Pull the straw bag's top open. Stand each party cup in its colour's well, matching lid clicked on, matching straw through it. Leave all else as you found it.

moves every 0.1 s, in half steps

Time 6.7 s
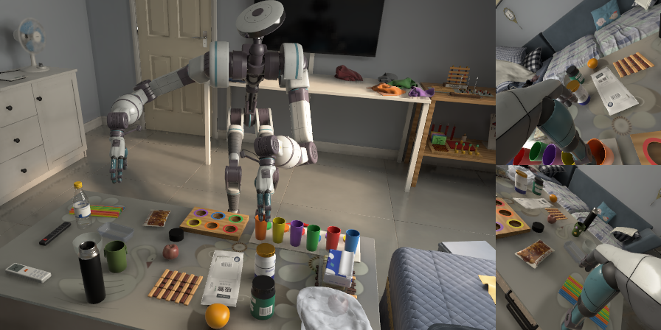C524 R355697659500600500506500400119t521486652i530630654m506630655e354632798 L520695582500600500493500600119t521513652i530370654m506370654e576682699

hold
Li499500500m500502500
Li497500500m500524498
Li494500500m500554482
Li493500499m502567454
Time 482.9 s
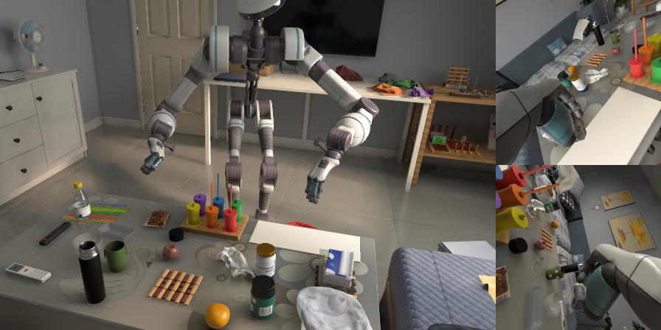C524 R389681624451569446547469417000t524544633i527572636m508555592e385659785 L575686593500600500559500581021t521463653i530421655m506421655e646629712

R395540518510516478500t500501500i500501500m500500501
R395540518512516479500
R395540518512516479500
R397540519512516479500
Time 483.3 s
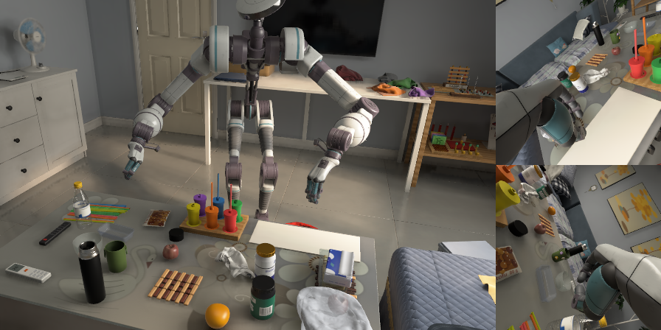C524 R367690628458580458532470410000t524544633i527572635m508554593e376650788 L575686593500600500559500581021t521463653i530421655m506421655e646629712

R397542519510516478500
R395540518510516478500e462460494
R395540518512516479500e459456489
R395540518512516479500e453448483
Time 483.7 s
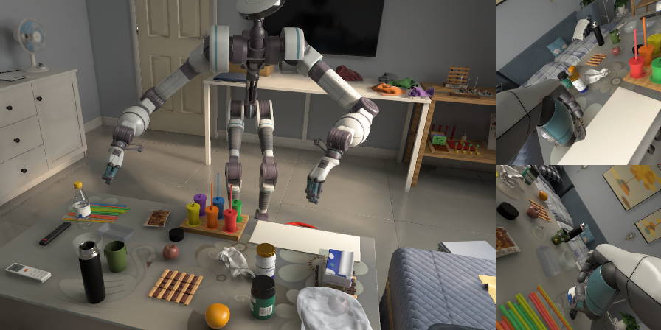C524 R345700633467589469517473405000t524544633i527572635m508554593e367641786 L575685593500600500559500581021t521463653i530421655m506421655e646629712

R395542518510516480500e451440477
R394544520510516478500e449434470
R396542521512514479500e448430461
R395542518512514479500
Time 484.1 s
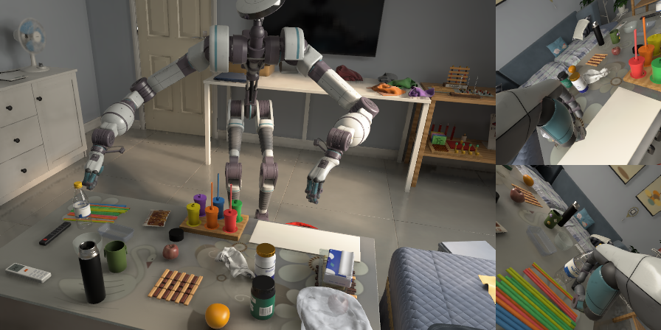C524 R323709638479596480502480402000t524544633i527572635m508554593e356626780 L575686593500600500559500581021t521463653i530421655m506421655e646628712

R393542518512516479500
R392540520511518481500e482478444
R399542520510516480500
R412546518509514482500
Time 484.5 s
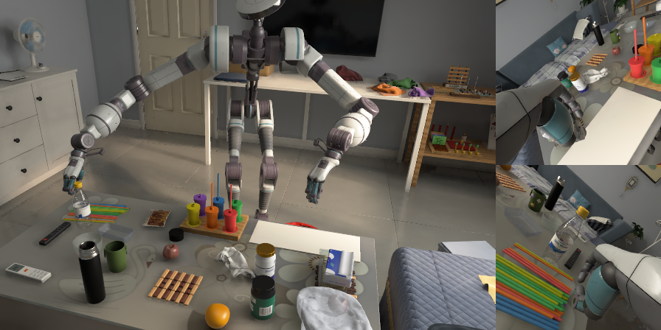C524 R302718642493599489488488401000t524544633i527572635m508554593e351621768 L575686593500600500559500581021t521463653i530421655m506421655e646628712

R429550512507510486500
R448552508506508489500
R468548505504506495500
R484540503503504499500
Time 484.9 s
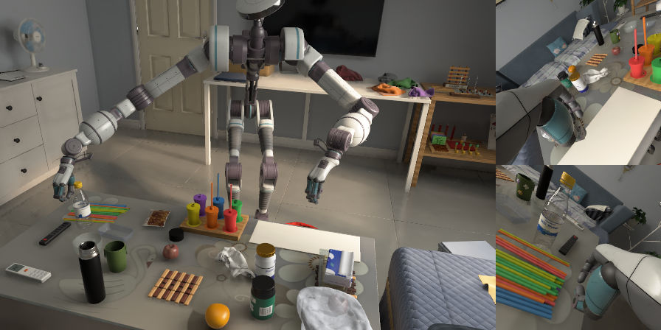C524 R292729644499600493483493402000t524544633i527572635m508554593e357630756 L575686593500600500559500581021t521463653i530421655m506421655e646628712

R495530502
R500520500
hold
R501504498500500500500
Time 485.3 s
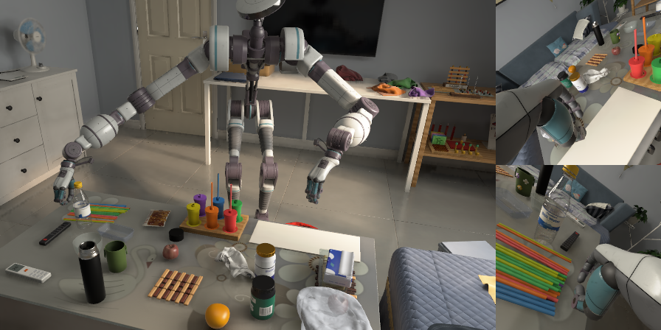C524 R292732644499600493482493402000t524544633i527572635m508554593e360633752 L575686593500600500559500581021t521463653i530421655m506421655e646628712

hold
R500500500
R503500499
R511502493
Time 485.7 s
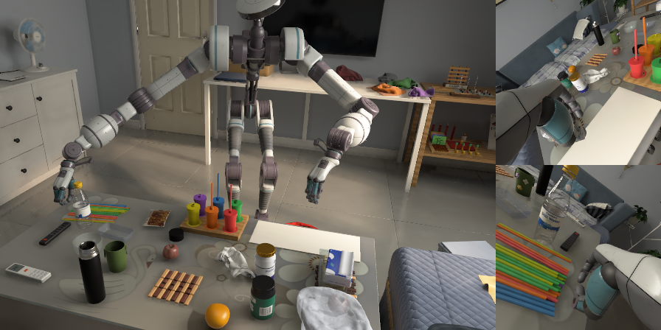C524 R292732644499600493482493402000t524544633i527572635m508554593e360634752 L575686593500600500559500581021t521463653i530421655m506421655e646628712

R520508486500502500500
R531514480
R536518477500502500500
R528516483
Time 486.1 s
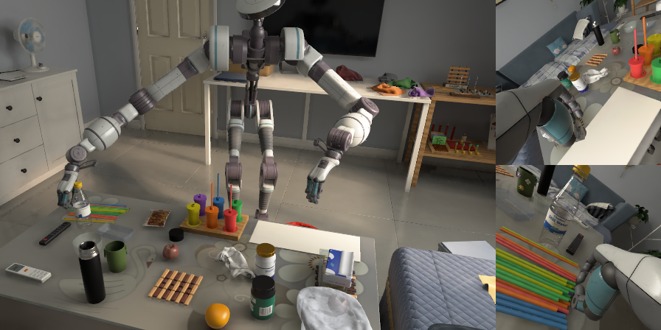C524 R298735640499600493481493402000t524544633i527572635m508554593e361635752 L575686593500600500559500581021t521463653i530421655m506421655e646628712

R517516494
R511510498
R509506499
hold
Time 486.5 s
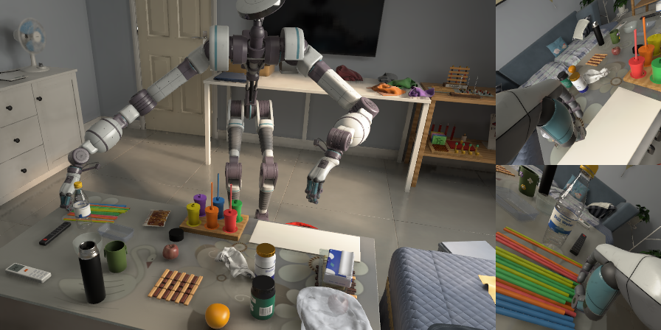C524 R300737639499600493481493402000t524544633i527572635m508554593e361636752 L575686593500600500559500581021t521463653i530421655m506421655e646628712

hold
hold
R504500501
R508500501
R515500499
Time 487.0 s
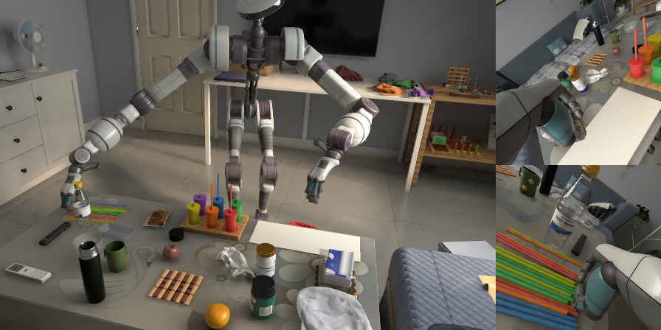C524 R302737639499600493481493402000t524544633i527572635m508554593e361636753 L575686593500600500559500581021t521463653i530421655m506421655e646628712

R522500498
R524500498
R524500498
R522500498e492490510
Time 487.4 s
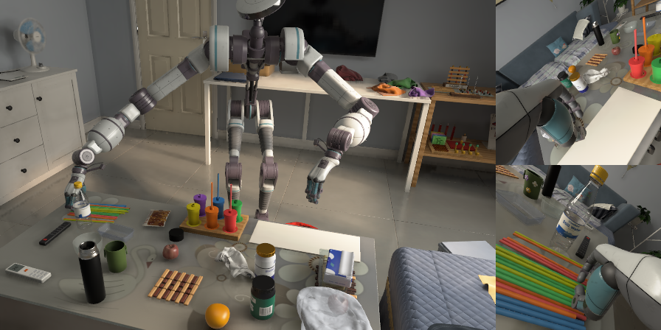C524 R307737639499600493481493402000t524544633i527572635m508554593e360635756 L575686593500600500559500581021t521463653i530421655m506421655e646628712

R517502500
hold
R503502499
hold
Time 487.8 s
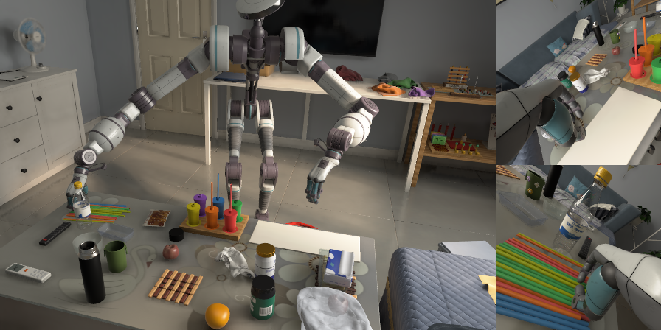C524 R308738639499600493481493402000t524544633i527572635m508554593e360634757 L575686593500600500559500581021t521463653i530421655m506421655e646628712

hold
hold
hold
hold
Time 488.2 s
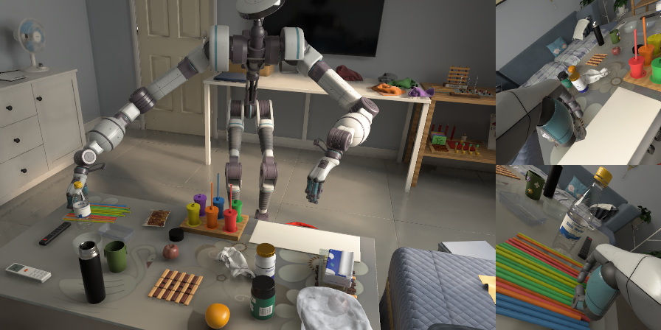C524 R308738639499600493481493402000t524544633i527572635m508554593e360634757 L575686593500600500559500581021t521463653i530421655m506421655e646628712

hold
hold
hold
R496500500
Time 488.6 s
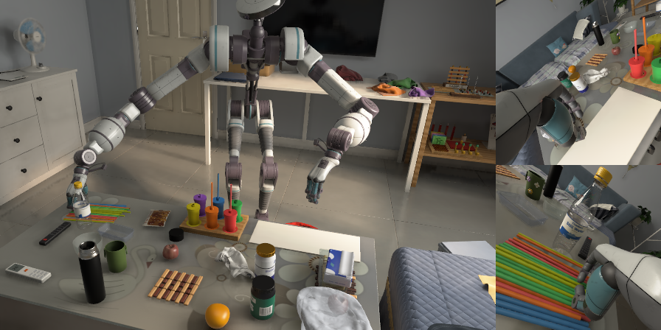C524 R308738639499600493481493402000t524544633i527572635m508554593e360634757 L575686593500600500559500581021t521463653i530421655m506421655e646628712

R493498502
R492498505
R494498511
R503500510
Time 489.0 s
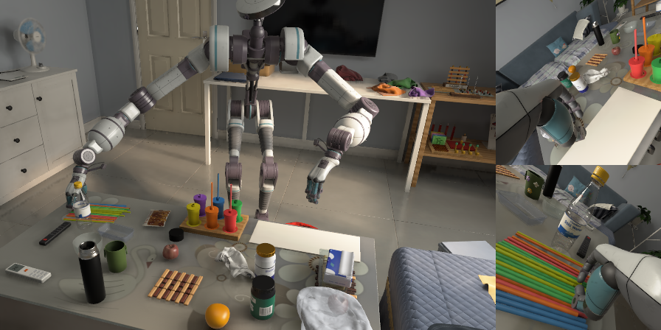C524 R307737640499600493481493402000t524544633i527572635m508554593e360634757 L575686593500600500559500581021t521463653i530421655m506421655e646628712

R511500506
R518500503
R522500500
R525500496
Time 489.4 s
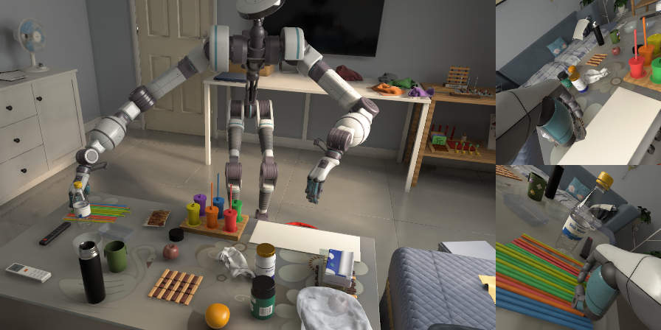C524 R311737640499600493481493402000t524544633i527572635m508554593e359633760 L575686593500600500559500581021t521463653i530421655m506421655e646628712

R524500498
R520500499
R511500498
R507502498
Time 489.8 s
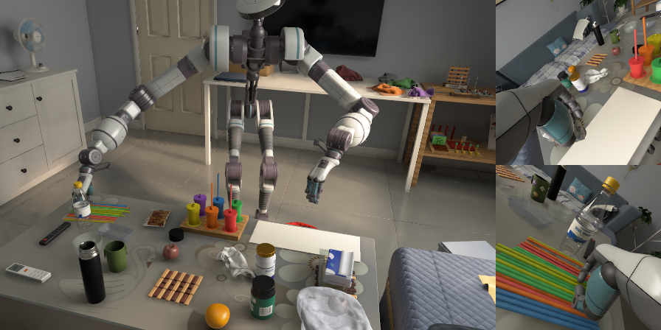C524 R314737640499600493481493402000t524544633i527572635m508554593e358632761 L575686593500600500559500581021t521463653i530421655m506421655e646628712

hold
R500502500
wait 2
R500500500
Rt500501500i500498500
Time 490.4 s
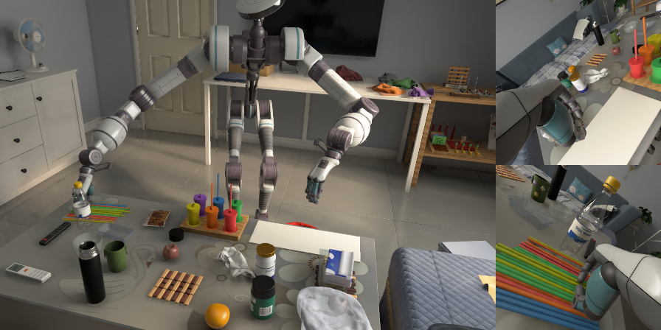C524 R314738640499600493481493402000t524544633i527572635m508554593e358633761 L575686593500600500559500581021t521463653i530421655m506421655e646628712

Rt500504500i501495500
hold
Rt500504500i501495500
Rt500499500i500499500
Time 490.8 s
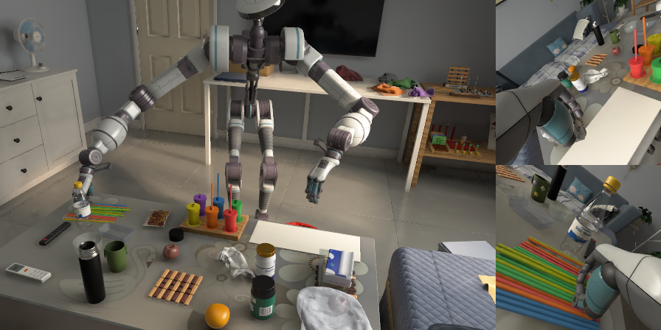C524 R314738640499600493481493402000t524547634i528568636m508554593e358633761 L575686593500600500559500581021t521463653i530421655m506421655e646628712

Rt500502498i500498498m500500498
R500496500m500499496
R500492500t500503499i500497499
R500488500m500500496
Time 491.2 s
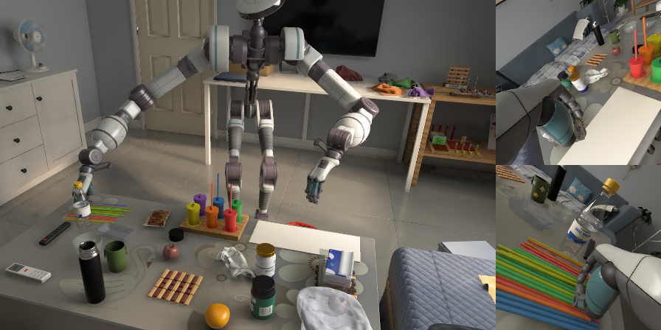C524 R315737640499600493481493402000t524547633i527568636m508554589e358632761 L575686593500600500559500581021t521463653i530421655m506421655e646628712

R502484501t501503499m500500496
R504476501m500500496
R509460499
R513448499m500501497
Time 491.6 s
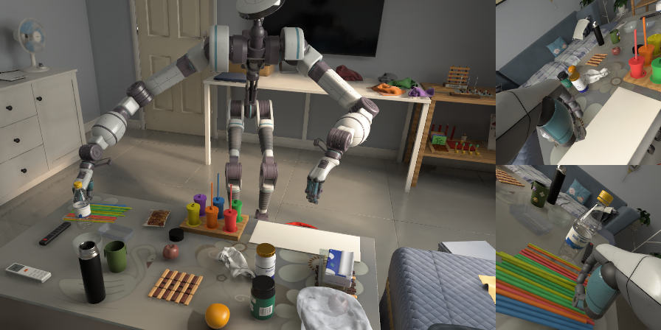C524 R316730640499600493481493402000t524547633i527567636m509554585e355628764 L575686593500600500559500581021t521463653i530421655m506421655e646628712

R518434496
R524428498e468440522
R524430498
R520440499
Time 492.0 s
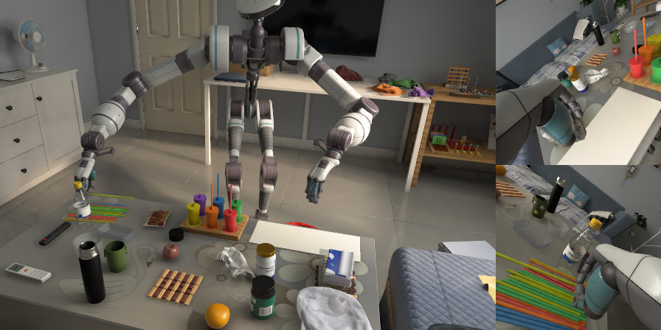C524 R320715640499600493481493402000t524547633i527567636m509555583e349616769 L575686593500600500559500581021t521463653i530421655m506421655e646628712

R513458499
R510472497
hold
R501496498
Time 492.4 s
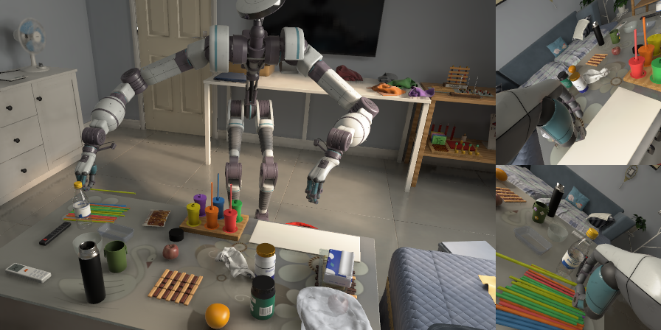C524 R322710639499600493481493402000t524547633i527567636m509555583e347612771 L575686593500600500559500581021t521463653i530421655m506421655e646628712

hold
hold
R504492501497498501500
R511484500496494505500
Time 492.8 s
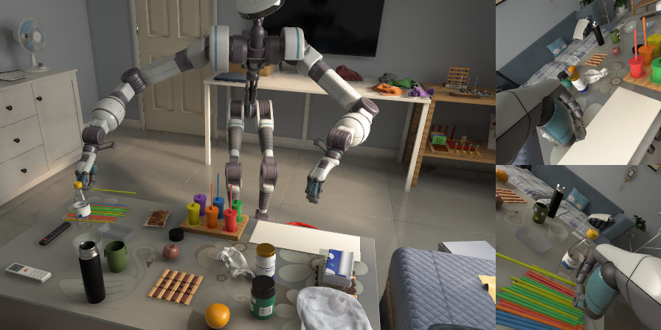C524 R322709639498600492482492402000t524547633i527567636m509555583e347612771 L575686593500600500559500581021t521463653i530421655m506421655e646628712

R520474499494492511500
R527462497490488515500
R536452501487484519500
R541442498485482524500
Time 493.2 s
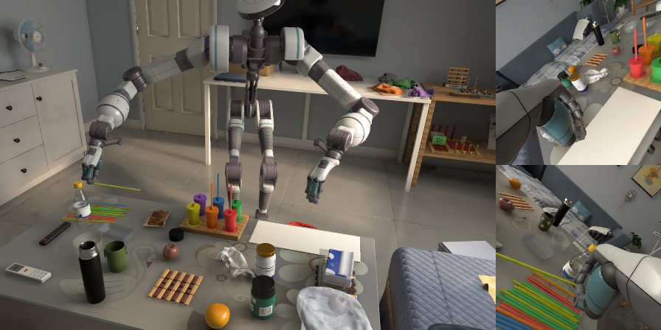C524 R328700639487598484493483402000t524547633i527567636m509555583e348611778 L575686593500600500559500581021t521463653i530421655m506421655e646628712

R546438498484482526500
R546434498481480527500
R545432500481478527500
R548434499481478527500
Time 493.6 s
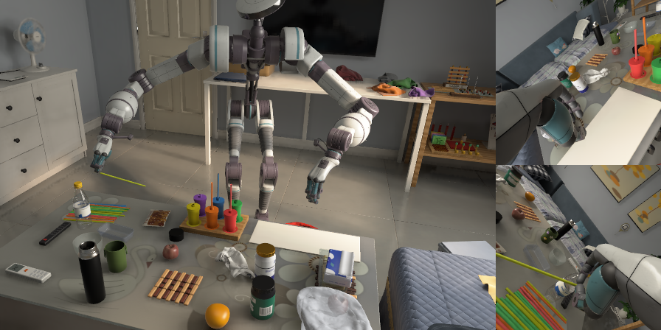C524 R337685638471590468513470405000t524547633i527567636m509555583e352616789 L575686593500600500559500581021t521463653i530421655m506421655e646628712

R550436497482480525500
R552442498482480525500
R557446496481478527500
R566454495481478527500
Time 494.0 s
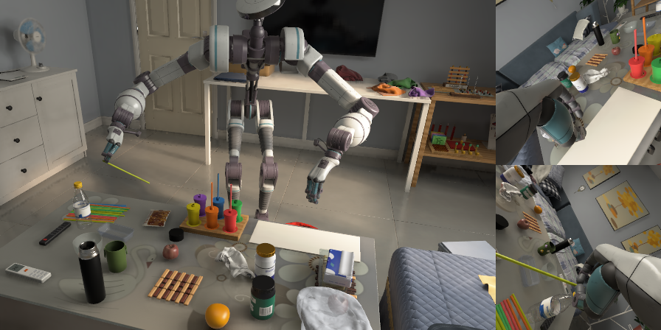C524 R348672636461578451533463413000t524547633i527567636m509555583e356621796 L575686593500600500559500581021t521463653i530421655m506421655e646628712

R573462493481480527500
R577468493481480527500
R582472492481478527500
R584474491481478527500
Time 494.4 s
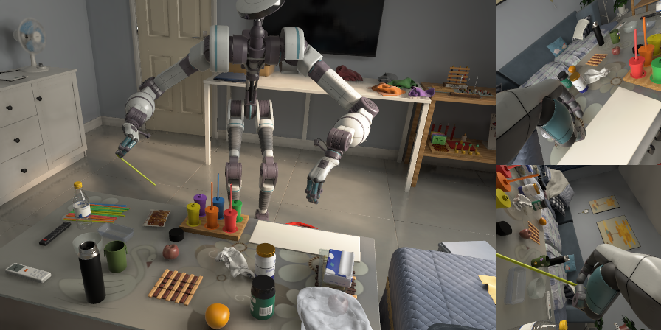C524 R365665634455561435554461425000t524547633i527567636m509555583e363629800 L575686593500600500559500581021t521463653i530421655m506421655e646628712

R586476492482478525500
R586474492482478525500
R584476491481480527500
R583476490481480527500
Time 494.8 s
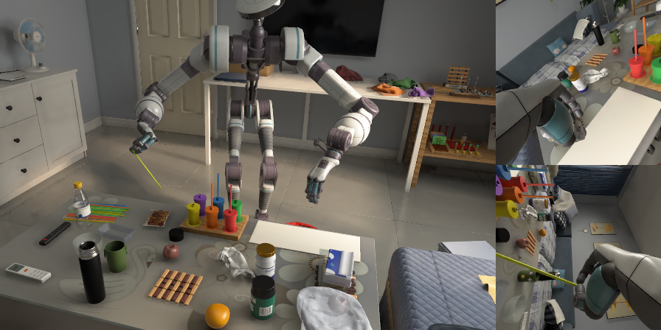C524 R384658631455542421571464440000t524547633i527567636m509555583e368636801 L575686593500600500559500581021t521463653i530421655m506421655e646628712

R584476491481478527500
R584474491481478527500
R583474490482478525500
R581476490484478526500
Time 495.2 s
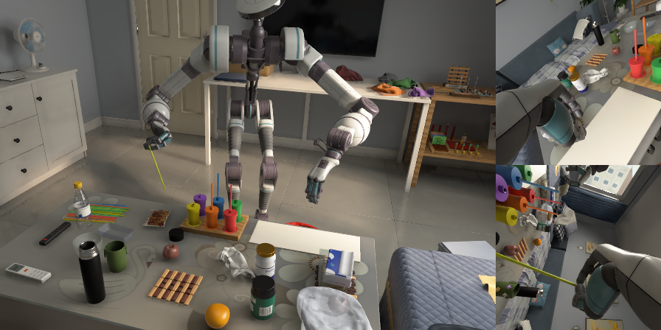C524 R402652629462523411586473456000t524547633i527567636m509555583e371641799 L575686593500600500559500581021t521463653i530421655m506421655e646628712

R580478487485480524500
R578482486485482522500
R575488483489486517500
R572492480491488512500
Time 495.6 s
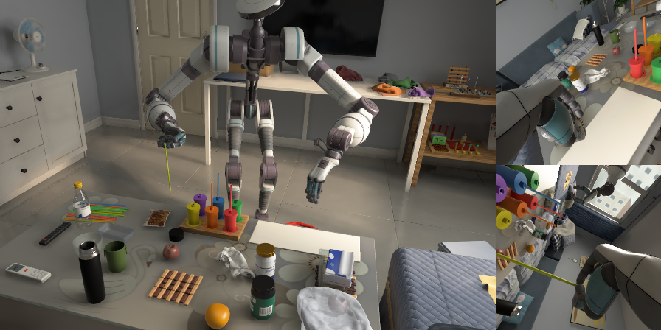C524 R419648625470508405594484469000t524547633i527567636m509555583e372644793 L575686593500600500559500581021t521463653i530421655m506421655e646628712

R567496474495492509500
R564502473
R562506472499498502500
R562508472
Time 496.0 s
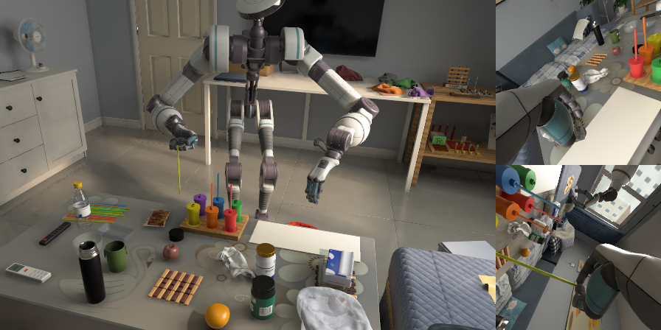C524 R433648619472505404595486471000t524547633i527567636m509555583e375651783 L575686593500600500559500581021t521463653i530421655m506421655e646628712

R558506470
R555506472
R548506475
R539506481
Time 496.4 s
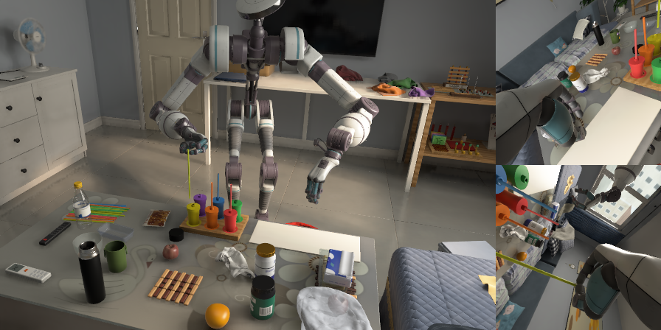C524 R444649613472505404595486471000t524547633i527567636m509555583e382657774 L575686593500600500559500581021t521463653i530421655m506421655e646628712

R526504486
R517502494
R508500496
hold
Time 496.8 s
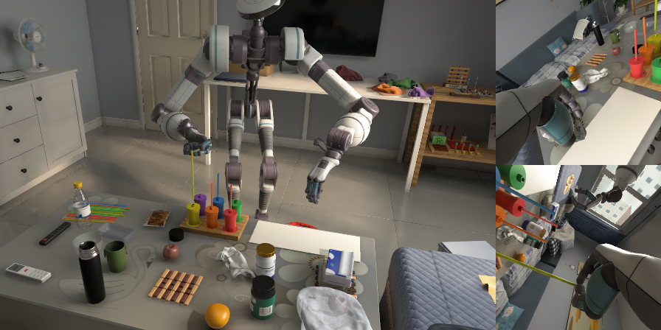C524 R447650612472505404595486471000t524547633i527567636m509555583e384660771 L575686593500600500559500581021t521463653i530421655m506421655e646628712

R500500500
hold
R500502500
R500508500
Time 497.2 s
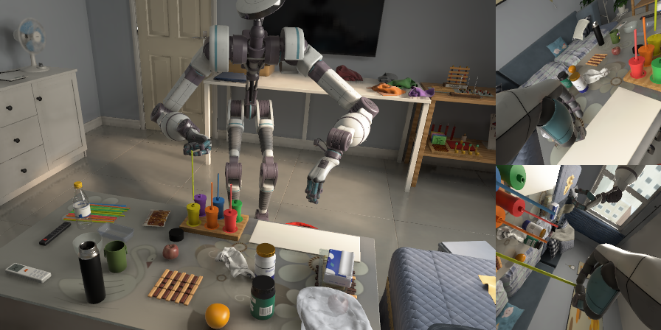C524 R447650612472505404595486472000t524547633i527567636m509555583e384659771 L575686593500600500559500581021t521463653i530421655m506421655e646628712

R499516502
R497520501
R497520501
R497512501
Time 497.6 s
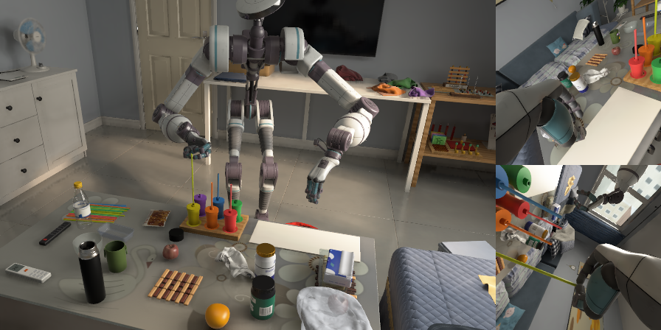C524 R447654612472506404595486472000t524547633i527567636m509555583e385661772 L575686593500600500559500581021t521463653i530421655m506421655e646628712

hold
R500500500
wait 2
R500504500
R498506499
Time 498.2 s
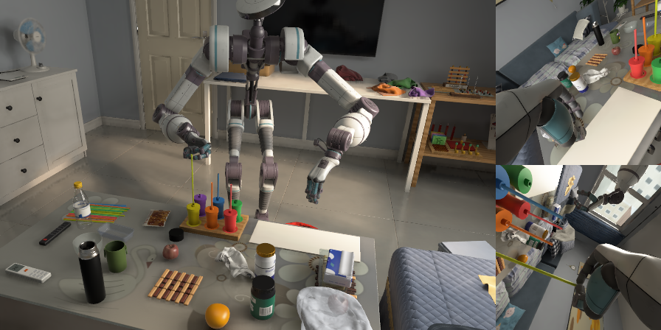C524 R447654612472505404595486472000t524547633i527567636m509555583e386661773 L575686593500600500559500581021t521463653i530421655m506421655e646628712

R498510499
R500512500
R500514500
R500510500
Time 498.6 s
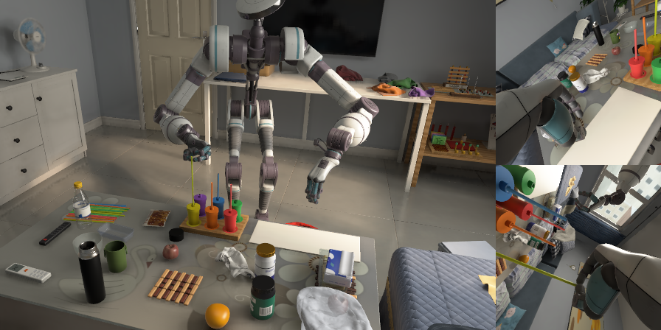C524 R446657612472505404595486472000t524547633i527567636m509555583e387662773 L575686593500600500559500581021t521463653i530421655m506421655e646628712

hold
hold
hold
R501512498
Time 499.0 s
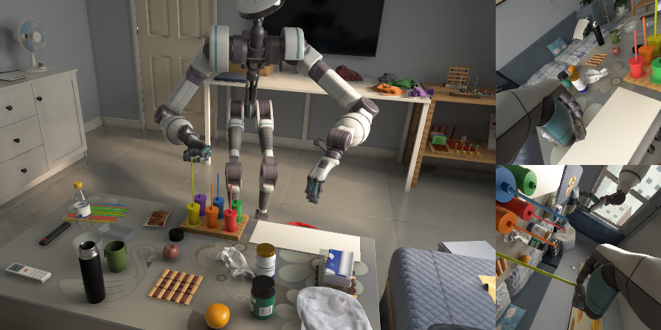C524 R446658612472505404595486472000t524547633i527567636m509555583e387662774 L575686593500600500559500581021t521463653i530421655m506421655e646628712

R500526500
R500542500
R500552500
R500558500
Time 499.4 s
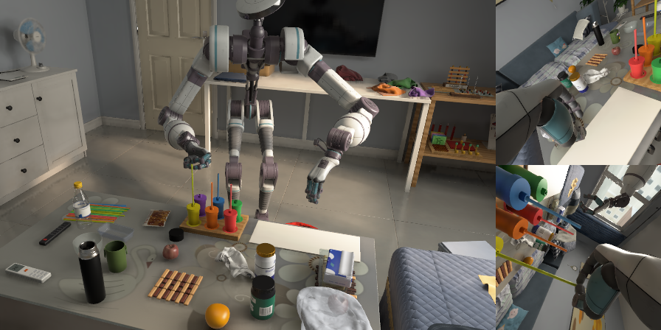C524 R447667612472505404595486472000t524547633i527567636m509555583e392665776 L575686593500600500559500581021t521463653i530421655m506421655e646628712

R500558500
R500558500
R499556502
R501546503
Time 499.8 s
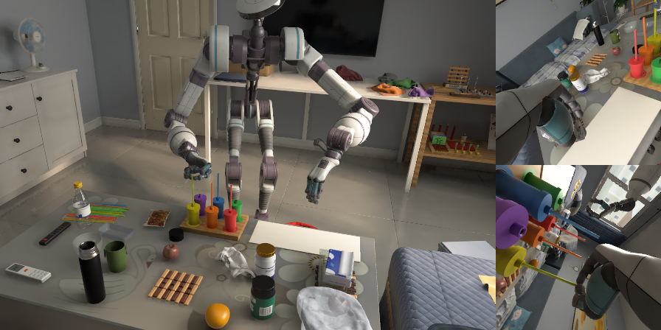C524 R446679612472505404595486472000t524547633i527567636m509555583e399669779 L575686593500600500559500581021t521463653i530421655m506421655e646628712

R500532500
R500518500
hold
hold
R500498500
